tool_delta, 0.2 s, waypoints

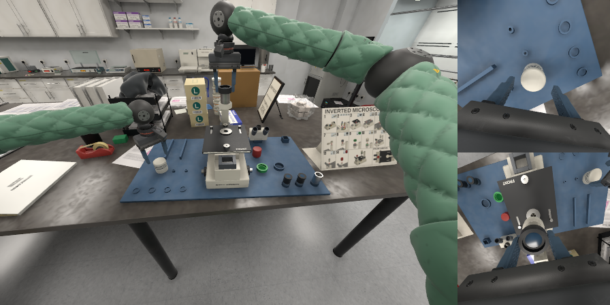R -15 163 643, 0 100 3, -100 0 -5, 54. L -322 429 539, 0 100 0, -67 0 -74, 76. Base. Head -1 36. Camera 1419, 0 60 80, 100 0 0

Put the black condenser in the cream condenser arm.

R500500513500500500490 L500500500 B500500500
